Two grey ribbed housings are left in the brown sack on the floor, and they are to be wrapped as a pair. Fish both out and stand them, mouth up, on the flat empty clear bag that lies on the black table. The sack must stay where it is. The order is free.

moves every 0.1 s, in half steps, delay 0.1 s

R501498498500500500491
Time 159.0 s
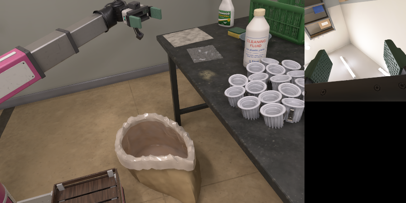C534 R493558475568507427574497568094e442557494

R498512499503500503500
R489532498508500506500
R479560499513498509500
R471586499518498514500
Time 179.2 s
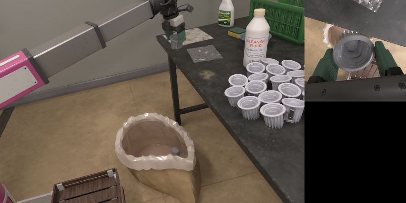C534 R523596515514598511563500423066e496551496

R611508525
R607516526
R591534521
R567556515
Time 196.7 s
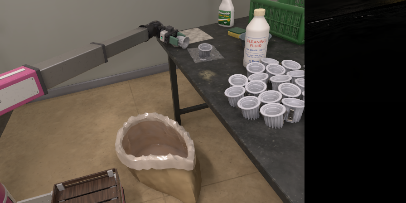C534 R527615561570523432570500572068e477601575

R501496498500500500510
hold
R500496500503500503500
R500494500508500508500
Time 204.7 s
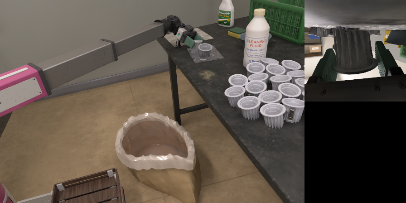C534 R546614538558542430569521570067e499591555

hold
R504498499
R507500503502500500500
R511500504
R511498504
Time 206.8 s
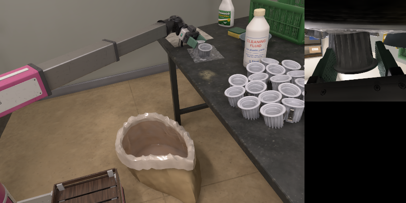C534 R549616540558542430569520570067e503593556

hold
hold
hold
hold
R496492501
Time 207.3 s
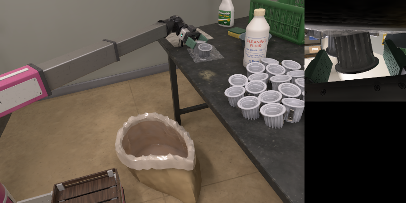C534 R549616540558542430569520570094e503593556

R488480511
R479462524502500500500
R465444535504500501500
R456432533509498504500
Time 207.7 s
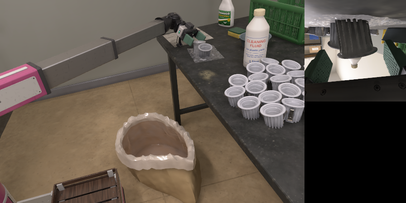C534 R545609545558543431569520570094e499586560

R455432517518496508500
R458438498528494514500
R464446486532494515500
R469452481532494515500
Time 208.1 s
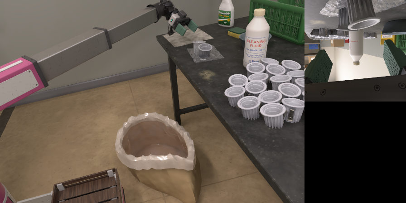C534 R536597546556559442565512575094e491568556

R470454478533494517500
R470454478533494517500
R473456480532494515500
R475460483528496512500
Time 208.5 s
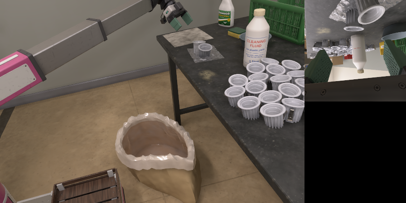C534 R530588542551576460561501579094e487552544

R480470486521496509500
R487480491514498505500
R497490495507498503500
hold
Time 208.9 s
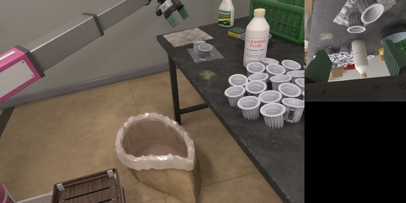C534 R527583540548583470559495580094e485546538

R501498498
hold
hold
hold
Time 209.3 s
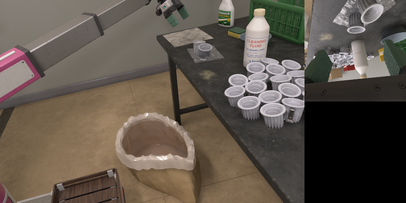C534 R527583540548583470559495581094e485546538

hold
hold
hold
hold
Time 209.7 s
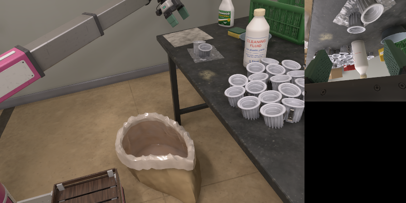C534 R527583540548583470559495581094e485546538

done
